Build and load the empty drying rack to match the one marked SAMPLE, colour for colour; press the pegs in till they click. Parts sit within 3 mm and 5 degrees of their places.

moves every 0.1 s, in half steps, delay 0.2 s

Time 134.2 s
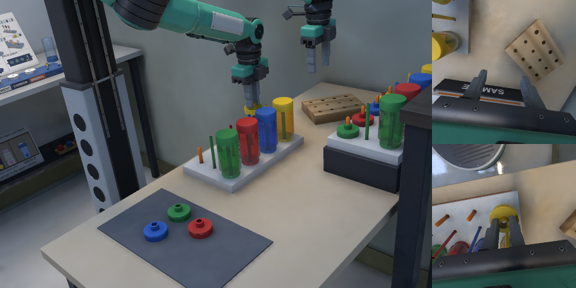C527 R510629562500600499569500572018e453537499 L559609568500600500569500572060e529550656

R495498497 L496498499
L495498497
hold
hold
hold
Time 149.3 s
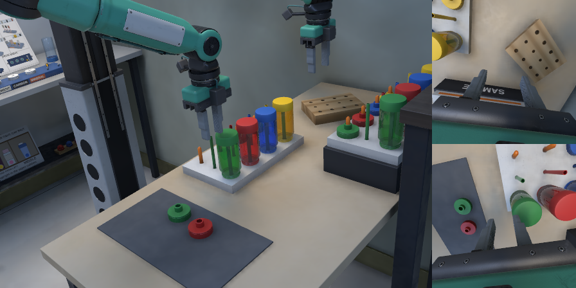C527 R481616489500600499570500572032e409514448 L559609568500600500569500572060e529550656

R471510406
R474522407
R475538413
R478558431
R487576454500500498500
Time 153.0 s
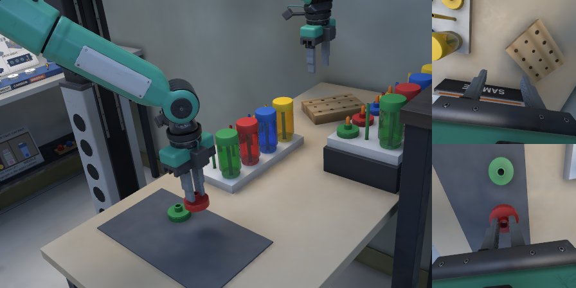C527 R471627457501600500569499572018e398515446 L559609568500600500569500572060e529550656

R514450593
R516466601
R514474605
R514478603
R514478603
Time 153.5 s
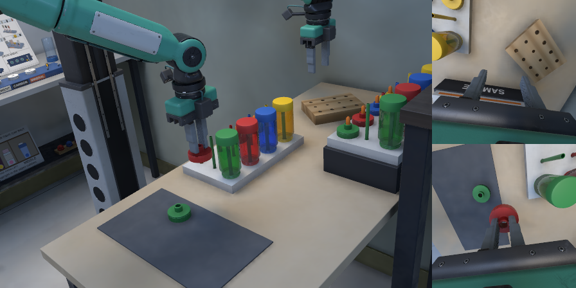C527 R475614482501600500569500572018e403512446 L559609568500600500569500572060e529550656

R514480605e559510523
R514480605
R514482605
R514490605
R514504605
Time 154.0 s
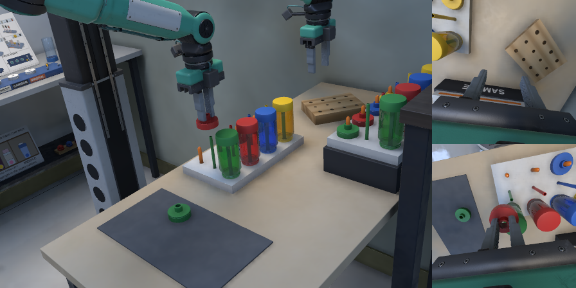C527 R480608514501600499569500572018e418515453 L559609568500600500569500572060e529550656

R513522597
R509552576500500500500
R504578550
R501582524
R497568505
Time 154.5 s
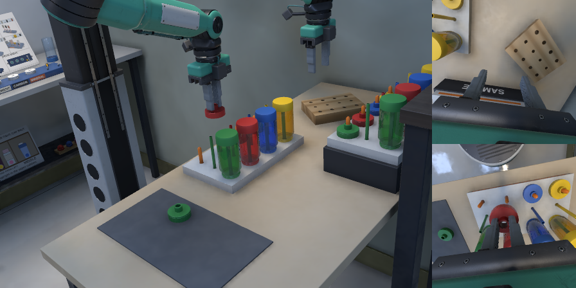C527 R484619534500600499569501572018e432527467 L559609568500600500569500572060e529550656

R496538499
hold
hold
hold
hold
hold
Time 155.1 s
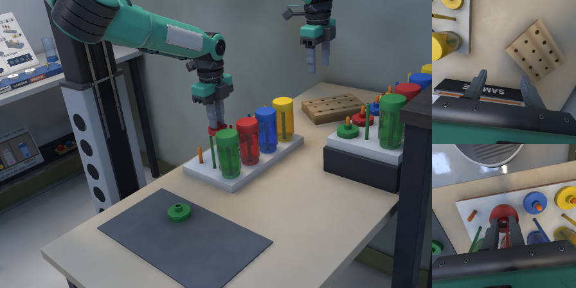C527 R484629535500600500569500572018e432533470 L559609568500600500569500572060e529550656

hold
R495498497
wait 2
R498500500
hold
R498502500
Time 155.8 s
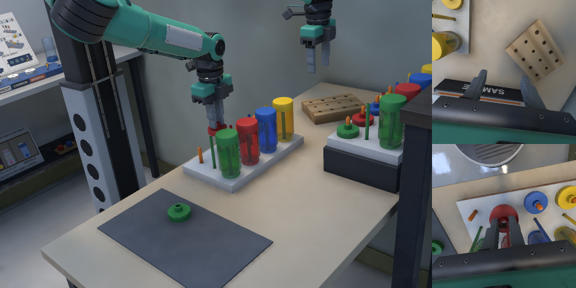C527 R483629535500600500569500572018e432533470 L559609568500600500569500572060e529550656

R498508500
R498516500
R498520498
R498526498
R498534498
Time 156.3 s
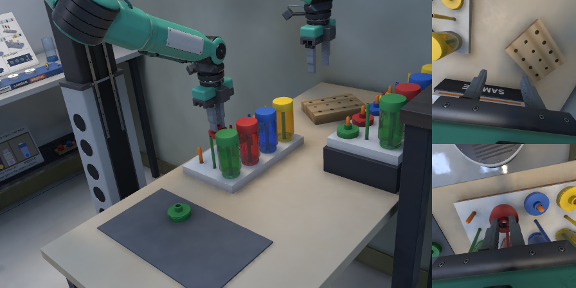C527 R484633535500600500569500572018e432534471 L559609568500600500569500572060e529550656

R498536500
R498534500
R498528500
R498520500
R498512498
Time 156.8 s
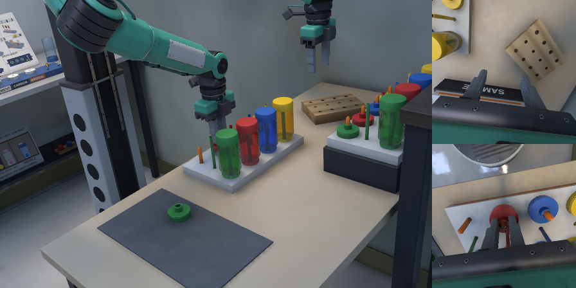C527 R484642535500600500569500572018e432539475 L559609568500600500569500572060e529550656

hold
hold
R498500498500500500510
hold
hold
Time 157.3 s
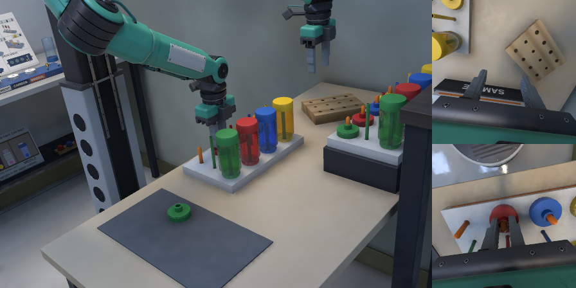C527 R484644534500600500569500572028e431540475 L559609568500600500569500572060e529550656

R496498501
R496494501
R498470500
R498442498
R494420489
R487412474500502500504
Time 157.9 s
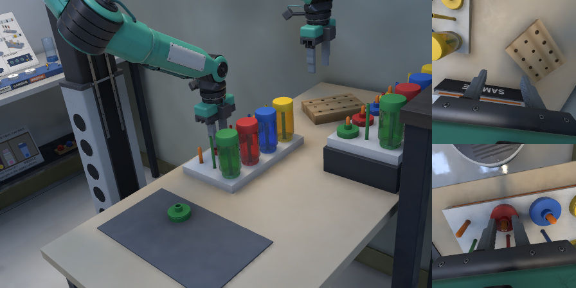C527 R484639534500600500569500572028e431537473 L559609568500600500569500572060e529550656

R475426446
R464452421
R460474408
R457490404
R457502402
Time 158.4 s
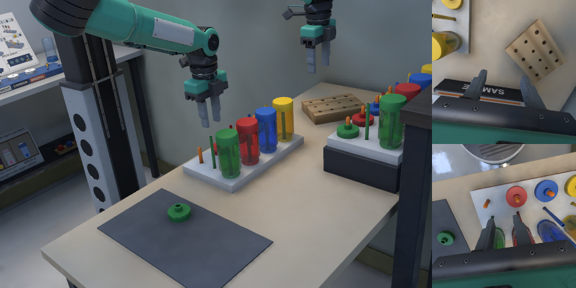C527 R478621521501600499570500572032e421524457 L559609568500600500569500572060e529550656

R459506402
R459508402
R459510404e444474474
R459518406
R462528408
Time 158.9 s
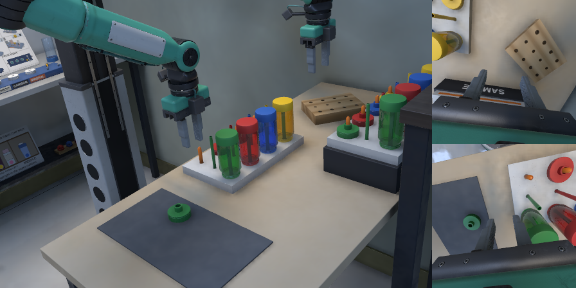C527 R467623493500600500570500572032e402516447 L559609568500600500569500572060e529550656

R466546417
R470562430
R479566455
R490560480
R497536494
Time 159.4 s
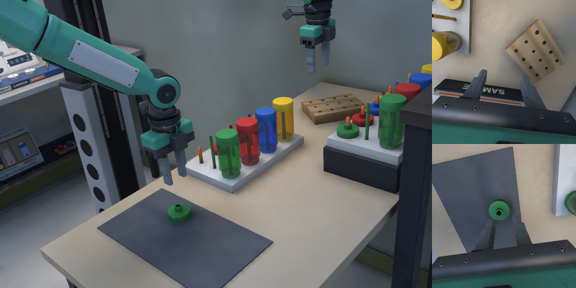C527 R458635471500600500570500572032e393519446 L559609568500600500569500572060e529550656

hold
hold
hold
hold
hold
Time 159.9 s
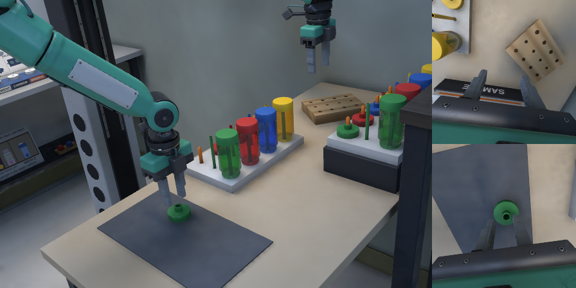C527 R457642469500600500570500572032e394522448 L559609568500600500569500572060e529550656

hold
R501498504
hold
R498498502
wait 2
R501514504
R503528506
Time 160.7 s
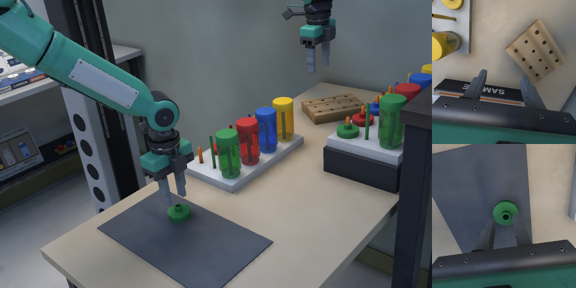C527 R458642470500600500570500572032e395522448 L559609568500600500569500572060e529550656

R503532504
R500526500
R498514500
R498502500
hold
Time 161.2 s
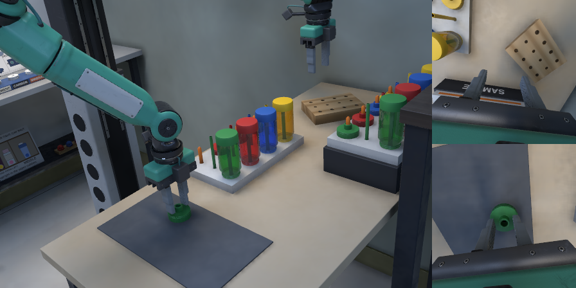C527 R458649470500600500570500572032e397526450 L559609568500600500569500572060e529550656

hold
R498498502500500500468
hold
hold
hold
R498496502
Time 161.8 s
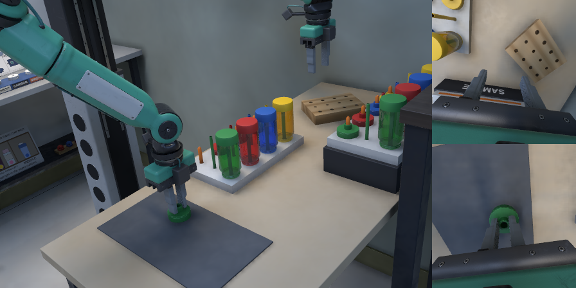C527 R458649470500600500570500572018e397526450 L559609568500600500569500572060e529550656

R501480516
R507460535
R514452560e518482497
R518454582
R520458592
R520460592
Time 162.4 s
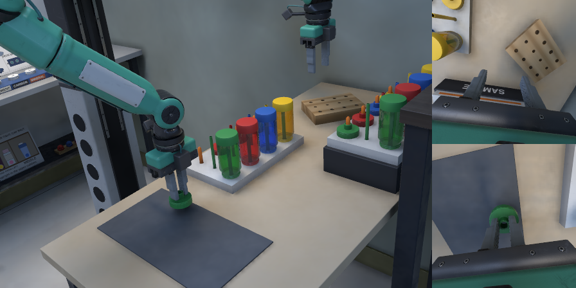C527 R461641480500600500570500572018e400523449 L559609568500600500569500572060e529550656

R520462592
R520466592
R518468594500498500500
R518474592
R517490578
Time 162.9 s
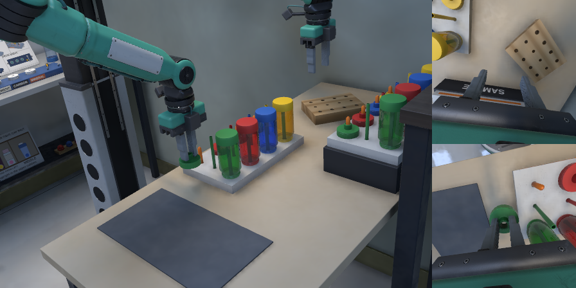C527 R467631505500600499570500572018e410526454 L559609568500600500569500572060e529550656

R514504560
R506504533
hold
hold
hold
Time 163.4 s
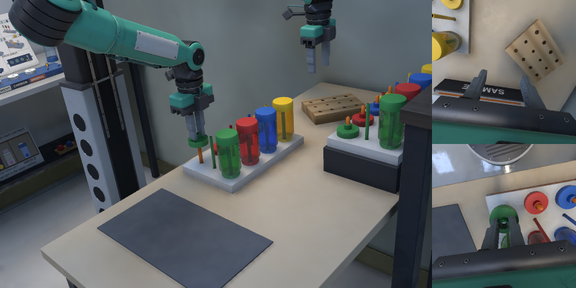C527 R471629521500600499569500572018e418530459 L559609568500600500569500572060e529550656

hold
hold
R498506500
R498514498
R498520498
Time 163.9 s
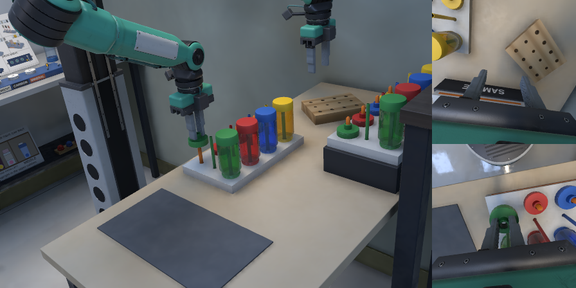C527 R471630521500600499569500572018e417530459 L559609568500600500569500572060e529550656

R498524498
R498532500
R498536500500500498500
R498536500
R498532500
